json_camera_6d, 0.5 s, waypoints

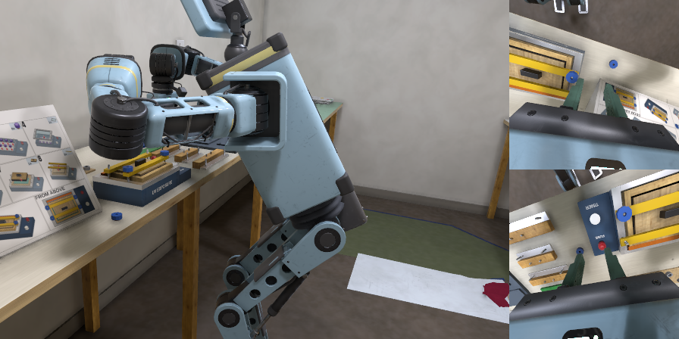R -301 -131 1362, -6 95 30, -37 26 -89, 38. L -339 -43 1059, -6 95 30, -26 27 -93, 38. Base. Camera 1250, 6 -95 -29
{"right": {"position": [-0.301, -0.131, 1.362], "rotation": [0.928, 0.163, -0.335, -0.368, 0.262, -0.892], "gripper": 0.038}, "left": {"position": [-0.339, -0.043, 1.059], "rotation": [0.963, 0.137, -0.231, -0.261, 0.271, -0.927], "gripper": 0.038}, "base": [0.000, 0.000, 0.000]}

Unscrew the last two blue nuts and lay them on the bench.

{"right": {"position": [-0.280, -0.121, 1.285], "rotation": [0.278, 0.307, -0.910, -0.958, 0.028, -0.284], "gripper": 0.038}, "left": {"position": [-0.339, -0.069, 1.100], "rotation": [0.343, 0.304, -0.889, -0.937, 0.045, -0.346], "gripper": 0.039}, "base": [0.000, 0.000, 0.000]}
